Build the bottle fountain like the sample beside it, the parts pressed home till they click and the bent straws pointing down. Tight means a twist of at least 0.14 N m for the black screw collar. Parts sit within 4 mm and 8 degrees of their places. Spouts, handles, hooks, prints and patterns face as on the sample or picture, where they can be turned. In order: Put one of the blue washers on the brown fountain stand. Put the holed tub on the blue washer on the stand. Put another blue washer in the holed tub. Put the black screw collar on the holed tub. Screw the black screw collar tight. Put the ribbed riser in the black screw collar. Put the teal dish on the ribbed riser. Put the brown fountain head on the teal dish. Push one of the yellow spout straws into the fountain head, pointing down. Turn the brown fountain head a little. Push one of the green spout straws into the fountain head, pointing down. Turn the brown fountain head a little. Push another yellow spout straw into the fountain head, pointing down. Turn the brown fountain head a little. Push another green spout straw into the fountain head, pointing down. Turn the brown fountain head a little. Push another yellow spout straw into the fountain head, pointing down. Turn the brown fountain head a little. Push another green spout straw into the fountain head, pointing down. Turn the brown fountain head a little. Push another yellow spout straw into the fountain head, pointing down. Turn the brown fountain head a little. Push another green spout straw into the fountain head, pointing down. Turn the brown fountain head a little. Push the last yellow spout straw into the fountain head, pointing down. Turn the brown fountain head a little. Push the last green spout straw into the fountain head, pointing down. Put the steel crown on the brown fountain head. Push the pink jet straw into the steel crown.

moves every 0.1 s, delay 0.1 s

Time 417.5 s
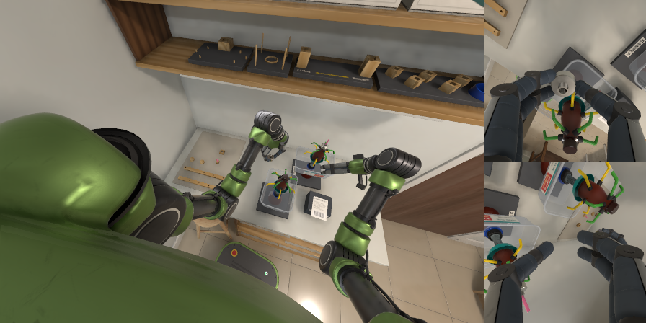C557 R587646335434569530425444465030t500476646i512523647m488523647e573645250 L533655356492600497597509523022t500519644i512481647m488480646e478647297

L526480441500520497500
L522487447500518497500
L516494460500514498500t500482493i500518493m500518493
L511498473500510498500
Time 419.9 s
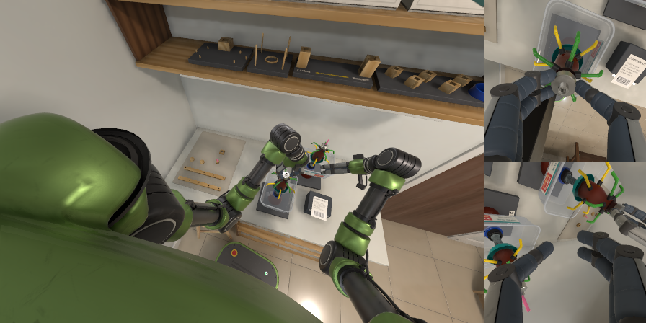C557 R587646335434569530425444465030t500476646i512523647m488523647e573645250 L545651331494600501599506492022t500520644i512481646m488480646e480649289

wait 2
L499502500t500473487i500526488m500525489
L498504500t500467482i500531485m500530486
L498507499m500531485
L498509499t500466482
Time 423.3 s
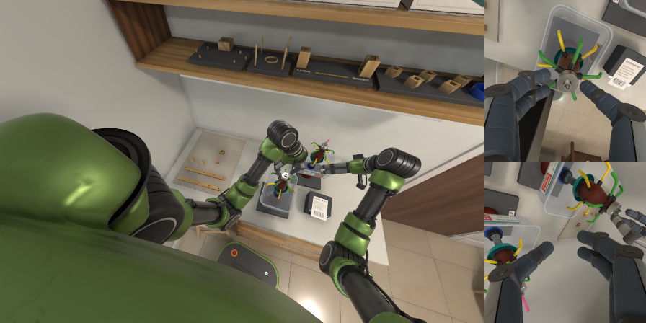C557 R587646335434569530425444465030t500476646i512523647m488523647e573645250 L543647334496600500600504497036t500527645i512474647m488474646e480648290

L458508541499480499500t500490497i500508498m500507498
L452520543499479500500t500498500i500503500m500502500
L449528542499479501500t500496500i500505500m500504500
L448533540499480502500t500499502i500503501
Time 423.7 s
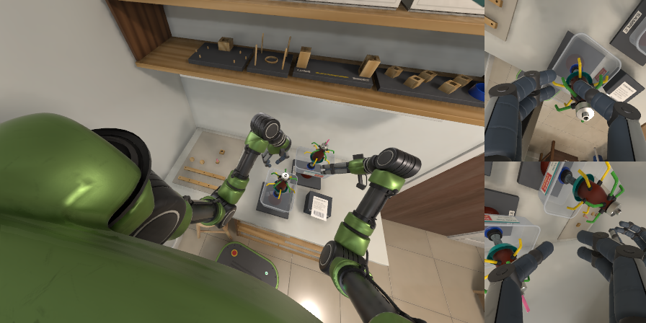C557 R587646335434569530425444465030t500476646i512523647m488523647e573645250 L530649347498600498598502519023t500520644i512480646m488480646e475649292

L448537538498480502500t500497501i500504500m500503501
L448539536498481502500t500494498i500505498m500504499
L448540535499481502500t500481491i500516494m500515495
L448540534499481502500t500501500i500500501m500501500
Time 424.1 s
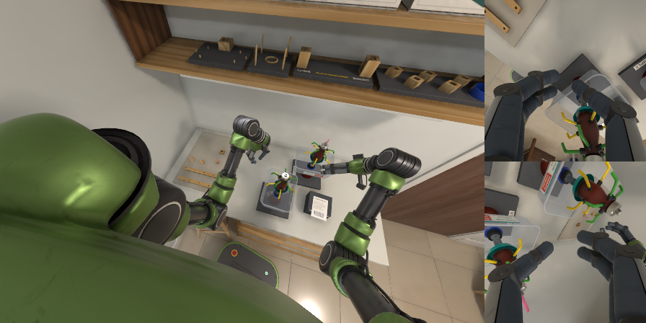C557 R587646335434569530425444465030t500476646i512523647m488523647e573645250 L514661360497600495592505540013t500515644i512485646m488484646e467651291

L447541533500481502500i500496502
L447540533500481501500t500510505i500492503
L447540533501481501500
L447539533502480501500
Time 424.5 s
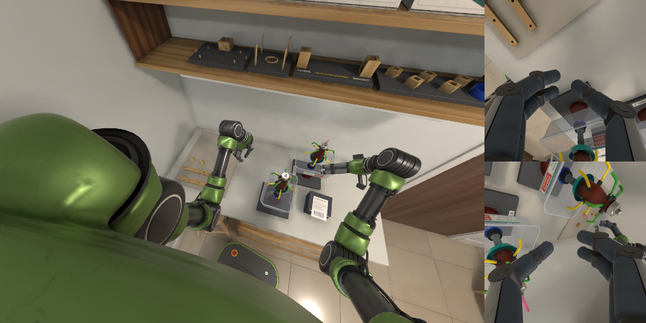C557 R587646335434569530425444465030t500476646i512523647m488523647e573645250 L497675371497600493581507559015t500517645i512485646m488485646e462652289

L446538533503480501500
L446538533503480501500
L446538533504480500500
L447539532504480500500
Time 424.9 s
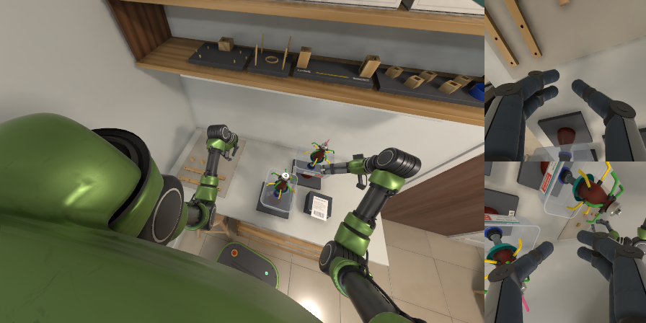C557 R587646335435569530425444465030t500476646i512523647m488523647e573645250 L479688382497600494566506575016t500517646i512484647m488484646e458652289

L449540530505480500500
L454541526504481500500
L461539521504483499500
L472532515503488499500
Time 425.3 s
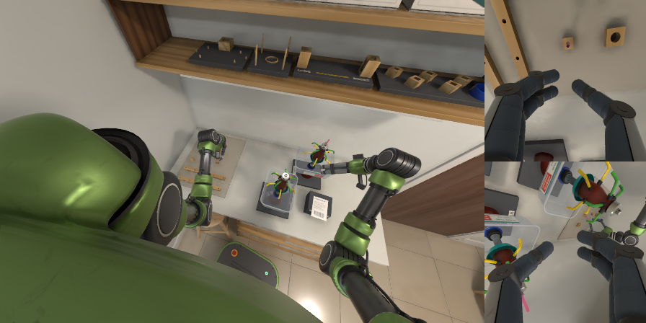C557 R587646335435569530425444465030t500476646i512523647m488523647e574645250 L463701392499600497547503588016t500517646i512484647m488484646e455652291

L482523509503492499500
L491513505502495500500
hold
hold
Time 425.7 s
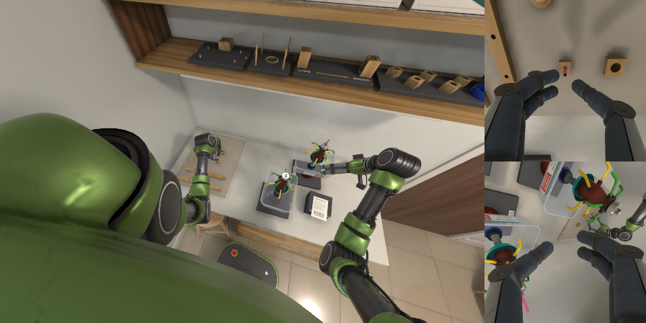C557 R587646335435569530425444465030t500476646i512523647m488523647e574645250 L457709395500600500539500592016t500517646i512484647m488484646e454651293

hold
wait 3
L501498499
hold
hold
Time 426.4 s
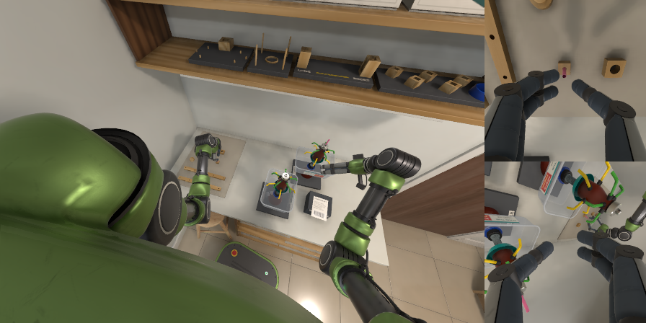C557 R587646335435569530425444465030t500476646i512523647m488523647e574645250 L457709396500600500538500592016t500517646i512484647m488484646e454651293

hold
L501503498
L501507498
L502514498
L501518498
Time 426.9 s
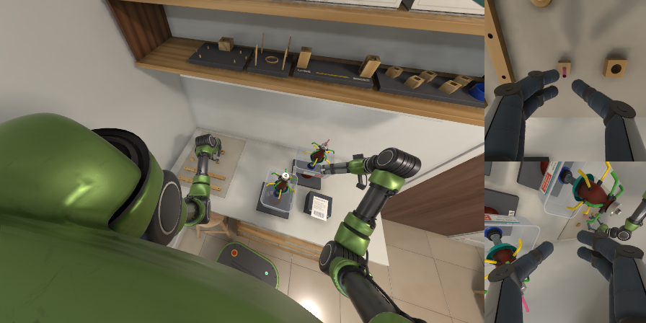C557 R587646335435569530425444465030t500476646i512523647m488523647e574645250 L458710396500600500538500592016t500517646i512484647m488484646e454651293

L501517498
L500513499
L500507499
hold
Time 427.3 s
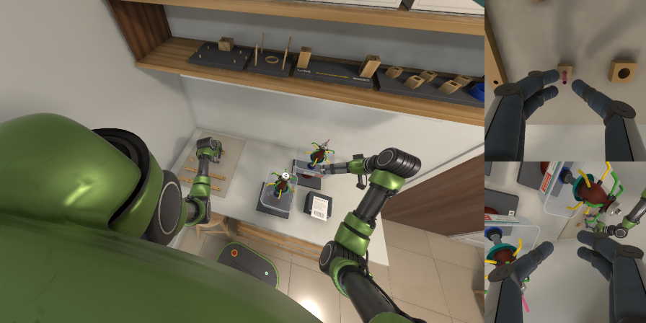C557 R587646335435569530425444465030t500476646i512523647m488523647e574645250 L458716395500600500538500592016t500517646i512484647m488484646e454651293

hold
Lt500495500i500504500m500503500
Lt500494500i500505500m500504500
Lt500494500i500505500m500504500
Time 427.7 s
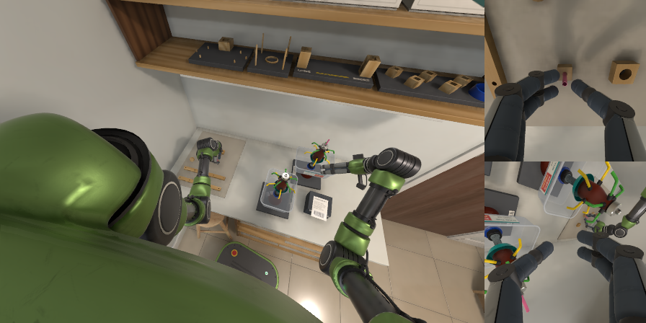C557 R587646335435569530425444465030t500476646i512523647m488523647e574645250 L458716395500600500538500592012t500515646i512485647m488485646e454651293

Lt500494500i500505500m500504500
Lt500494500i500505500m500504500
Lt500495500i500505500m500504500
Lt500499500i500501500m500504501
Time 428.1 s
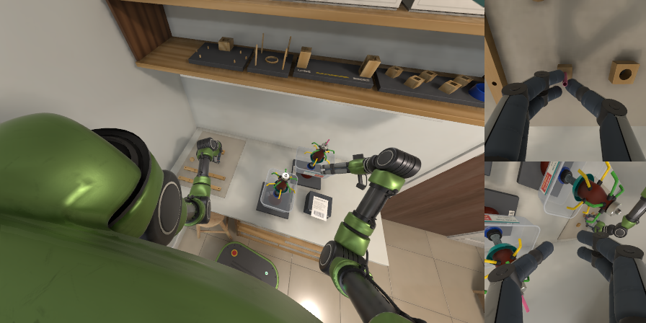C557 R587646335435569530425444465030t500476646i512523647m488523647e574645250 L458716395500600500538500592001t500508646i512491647m488490646e454651293

Lt500500499m500504500
Lt500498499i500502499m500502500
Lt500494498i500505499m500502499
Lt500491497i500507498m500503498
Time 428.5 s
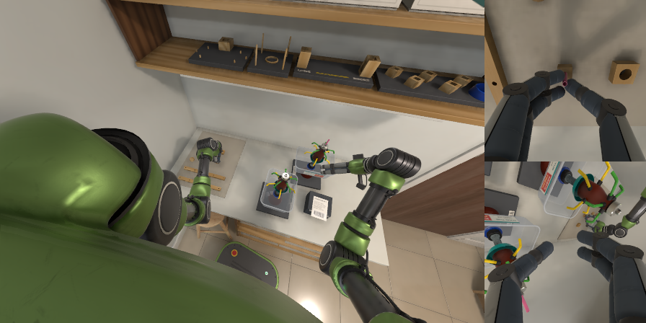C557 R587646335435569530425444465030t500476646i512523647m488523647e574645250 L458716395500600500538500592000t500508646i512491647m488493647e454651293

Lt500490495i500509496m500505497
Lt500492496m500504498
L500497499i500510496
L500494499
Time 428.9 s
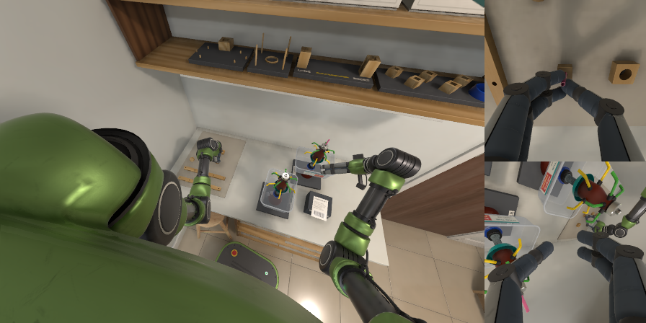C557 R587646335435569530425444465030t500476646i512523647m488523647e574645250 L458716395500600500538500592000t500504645i512492647m488495645e454651293

L502487498500501500500
L505478496499503500500
L511467492499505501500
L520457487498509502500
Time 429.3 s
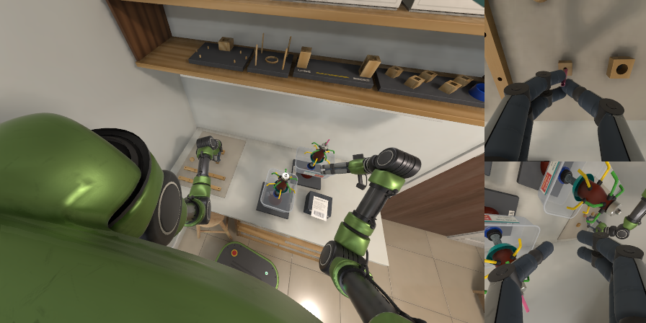C557 R587646335435569530425444465030t500476646i512523647m488523647e574645250 L459712395500600500540500592000t500504645i512492647m488495645e454651292

L530452481498512502500
L539451476497515502500
L545453471497516502500
L548455467497517502500
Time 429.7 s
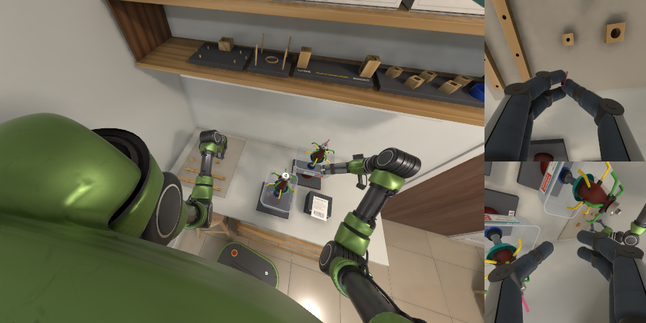C557 R587646335435569530425444465030t500476646i512523647m488523647e574645250 L469697389497600498552503586000t500504645i512492647m488495645e456652290

L549456464497517502500
L549457462497517501500
L549457461497517501500
L548457461497516501500
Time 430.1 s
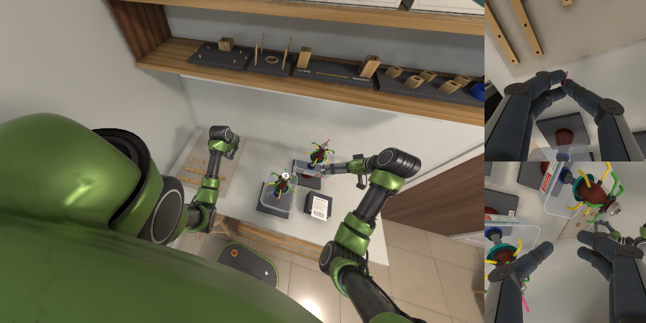C557 R587646335434569530425444465030t500476646i512523647m488523647e573645250 L484683378494600496567507574000t500504645i512492647m488495645e458653287

L547456461498516501500
L547455461499516501500
L548455461500516501500t500494498i500510496
L549456462500516500500
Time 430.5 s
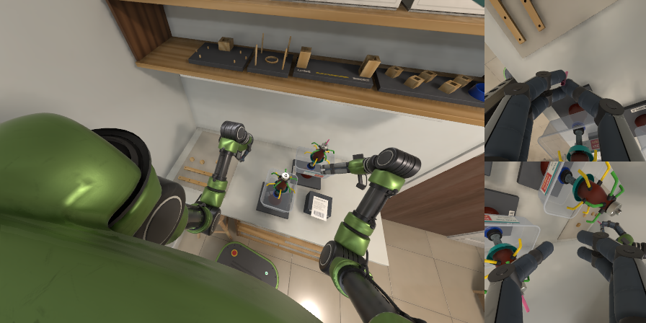C557 R587646335435569530425444465030t500476646i512523647m488523647e573645250 L500668366492600496579509561000t500504645i512492647m488495645e462653286

L550457462500516500500
L551459462500516499500
L551461462501516498500
L552462461501516497500
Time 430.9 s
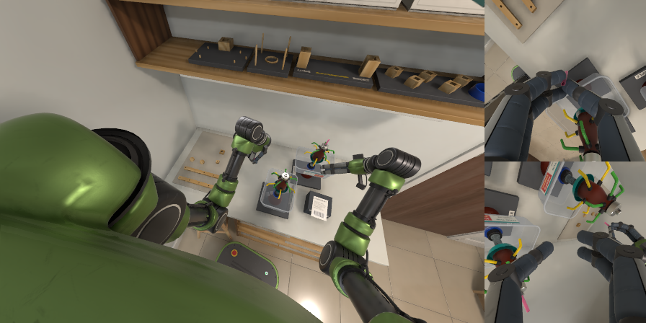C557 R587646335435569530425444465030t500476646i512523647m488523647e573645250 L516655354491600499588509546000t500504645i512492647m488495645e468652289

L552464459501517497500
L552467458501517496500
L549472458500516496500
L545478460500515496500
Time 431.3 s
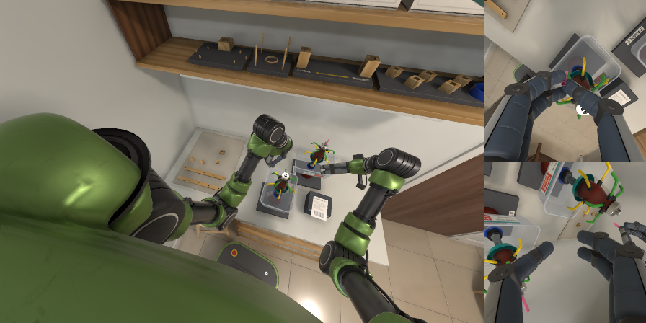C557 R587646335434569530425444465030t500476646i512523647m488523647e573645250 L533644341494600502596505528000t500504645i512492647m488495645e477649291

L536484467500513497500
L526491476499510498500
L515496485499506498500
L507499492
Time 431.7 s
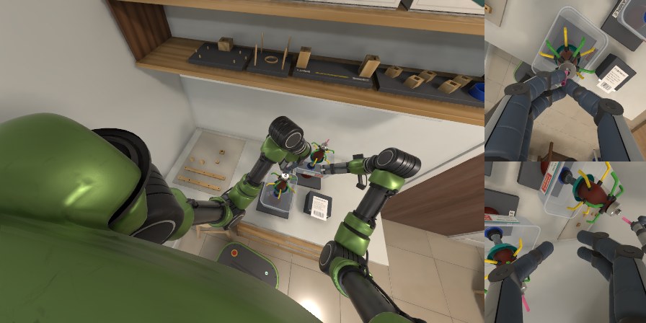C557 R587646335434569530425444465030t500476646i512523647m488523647e573645250 L545639331497600502599502515000t500504645i512492647m488495645e484647291

hold
hold
L499499499
hold
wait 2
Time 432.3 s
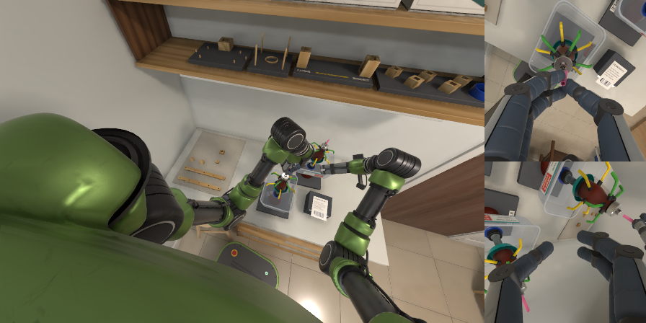C557 R587646335434569530425444465030t500476646i512523647m488523647e573645250 L546639330498600502599501513000t500505645i512492647m488495645e484647290

hold
L498500500
hold
hold
L498499499
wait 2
L499501499501501503500
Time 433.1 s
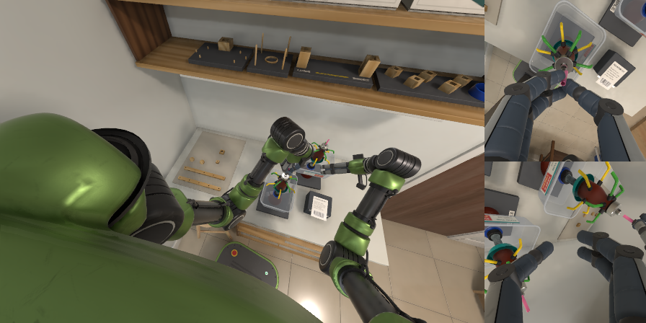C557 R587646335434569530425444465030t500476646i512523647m488523647e573645250 L546639330498600502599501513000t500505645i512491647m488495645e484647290

L499502499501501505500t500494498i500511495
L499503500502500507500
L499503500502500507500
hold
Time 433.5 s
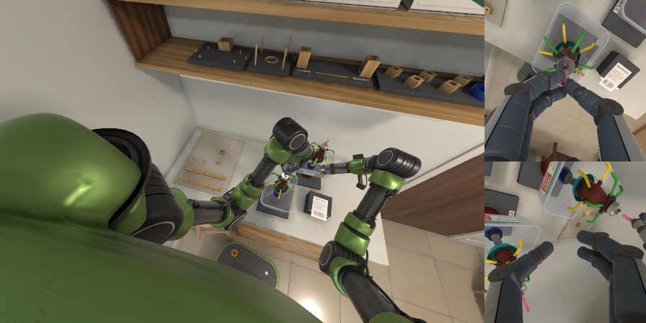C557 R587646335434569530425444465030t500476646i512523647m488523647e573645250 L545639330494600503599506513000t500505646i512492647m488496645e486647290

L499502499
L499503499
L499505499
L499505499
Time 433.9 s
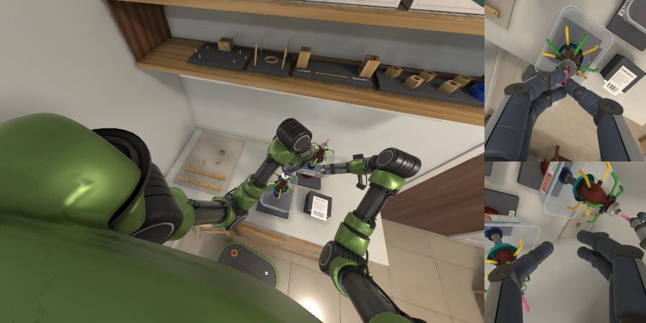C557 R587646335434569530425444465030t500476646i512523647m488523647e573645250 L545640330490599504599510513000t500505646i512492647m488496645e486646290

L499504500
hold
hold
L499500499
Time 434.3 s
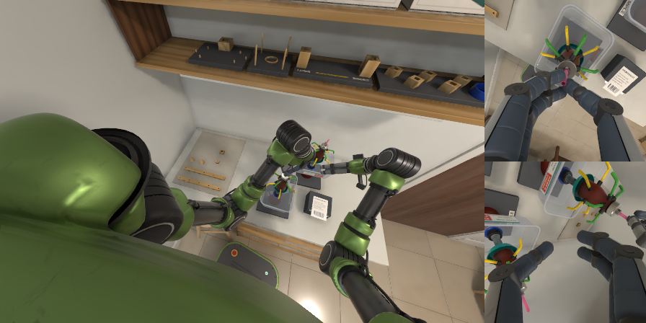C557 R587646335434569530425444465030t500476646i512523647m488523647e573645250 L545642330490599504599510513000t500505646i512492647m488496645e486647290

hold
hold
L499502499t500489494i500516492m500507497
L498505499501500499500t500483490i500520489m500511494
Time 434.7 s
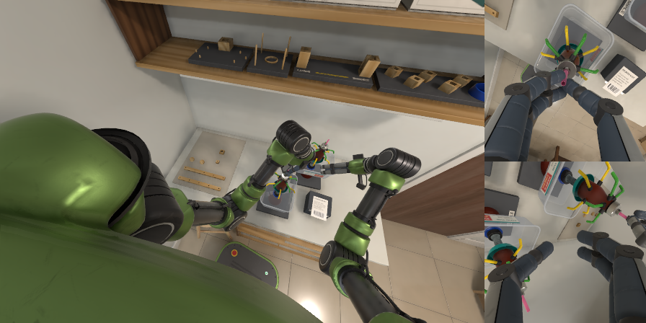C557 R587646335434569530425444465030t500476646i512523647m488523647e573645250 L545642330490599504599510513000t500505646i512492647m488496645e485647289

L498508499
L498509499i500521489m500510495
L498508499t500484492
L499508499t500485493i500522489
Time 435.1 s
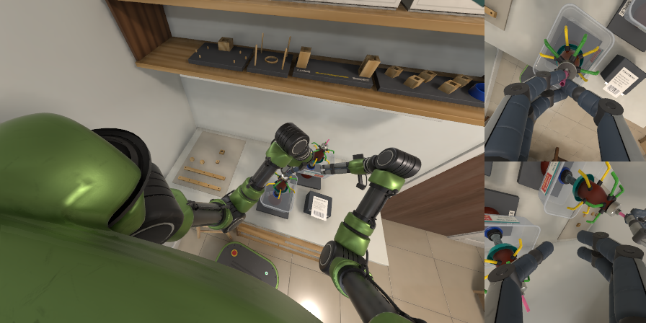C557 R587646335434569530425444465030t500476646i512523647m488523647e573645250 L545644330491599505599509513000t500503644i512492647m488498644e484648288

hold
hold
hold
L499503500
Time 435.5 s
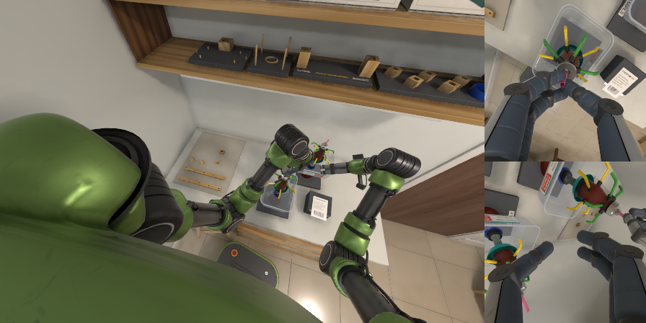C557 R587646335434569531425444464030t500476646i512523647m488523647e573645250 L546645330491599506599508513000t500503645i512492647m488498644e484648288

L498500499t500489495i500516493m500507497
L498500499t500496498i500506498m500502499
L499500499t500501500i500499500m500499500
Lt500502500i500498500m500498500
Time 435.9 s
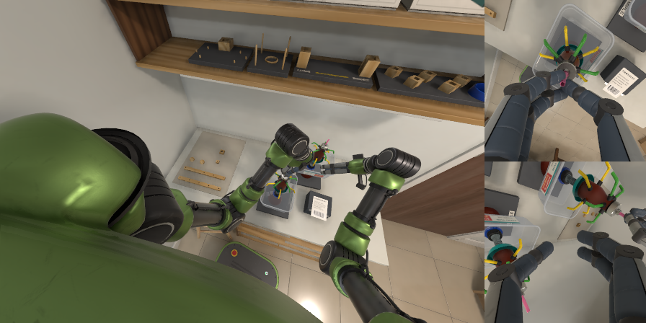C557 R587646335434569530425444465030t500476646i512523647m488523647e573645250 L545644330491599505599509513000t500504645i512491647m488498644e484648288

Lt500503500i500497500m500497500
Lt500504500i500497500m500496500
Lt500509500i500495499m500494501
Lt500509500i500497499m500493501
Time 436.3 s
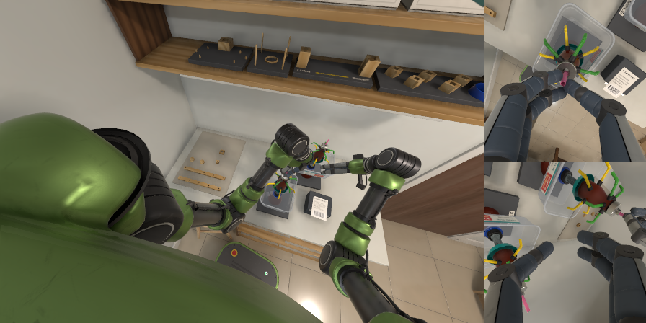C557 R587646335434569530425444465030t500476646i512523647m488523647e573645250 L545644330490599505599509513000t500507645i512488647m488495644e484648288

Lt500506501i500499500m500494502
Li500501500
hold
L499496499t500499500
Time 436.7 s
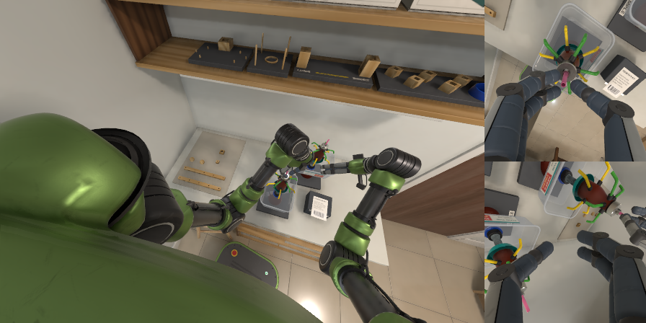C557 R587646335434569530425444465030t500476646i512523647m488523647e573645250 L545644330491599505599509513011t500515646i512486647m488488646e484648288

L499493499m500499500
L499486499501500498500
L498481497501501497500
L497480491500502494500
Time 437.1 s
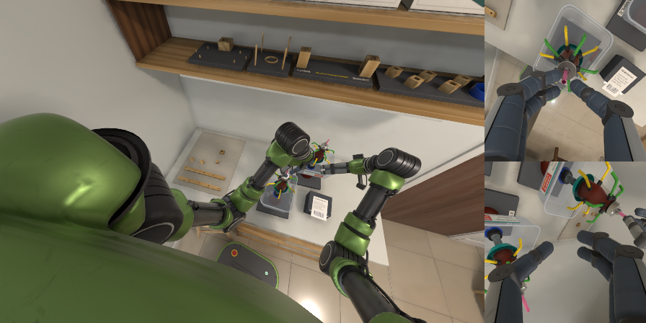C557 R587646335434569530425444465030t500476646i512523647m488523647e573645250 L545642330492600505599508513011t500515646i512486647m488487646e484647289

L495484482499505491500t500504500i500496500m500496500
L494491469498508488500t500512500i500488500m500487500
L493498458497511487500t500520500i500480500m500480500
L493503452497512488500t500526500i500474500m500474500
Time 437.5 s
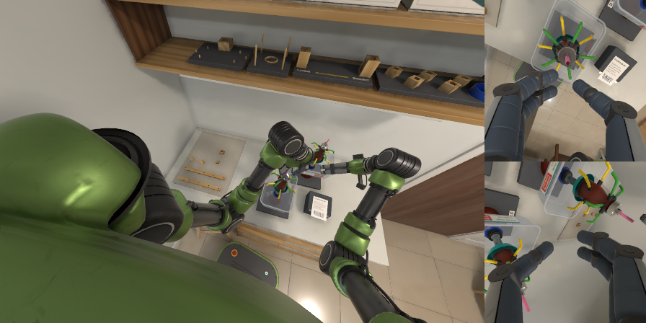C557 R587646335434569530425444465030t500476646i512523647m488523647e573645250 L544637323502600505600498507024t500521646i512480647m488480647e483648288

L494505453497512490500
L496504462498510493500
L498503473498507495500
L499502485
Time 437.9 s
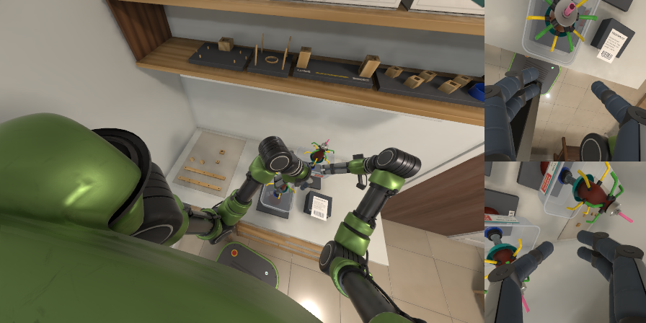C557 R587646335434569530425444464030t500476646i512523647m488523647e573645250 L543639310513599501599487495068t500543646i512458647m488458647e474652280

L499501493499502499500
hold
hold
hold
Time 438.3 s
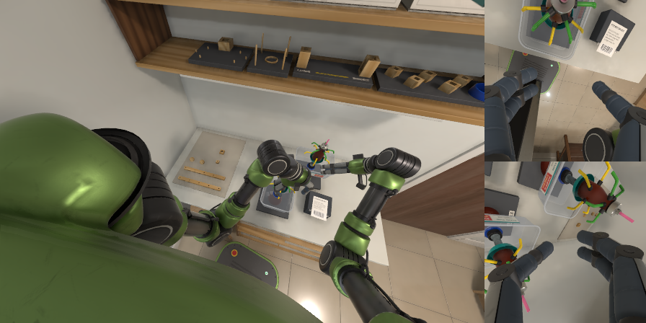C557 R587646335434569530425444465030t500476646i512523647m488523647e573645250 L543639307514599500599486492069t500544646i512457647m488458646e472653278

hold
hold
hold
hold
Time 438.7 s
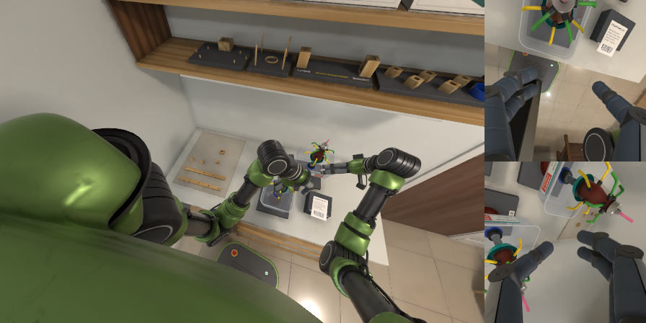C557 R587646335434569530425444465030t500476646i512523647m488523647e573645250 L543639307514599500599486492069t500544646i512457647m488458646e472653278

hold
L499499499
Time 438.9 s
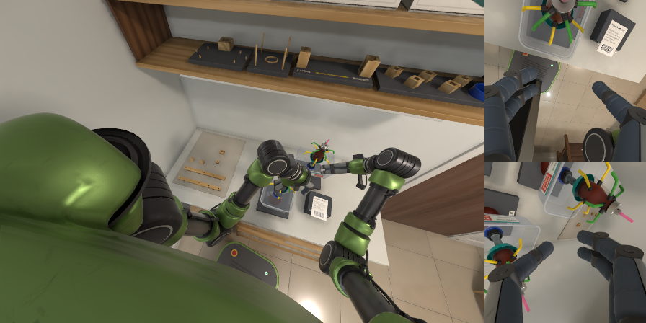C557 R587646335434569530425444465030t500476646i512523647m488523647e573645250 L543639307514599500599486492069t500544646i512457647m488458646e472653278

done
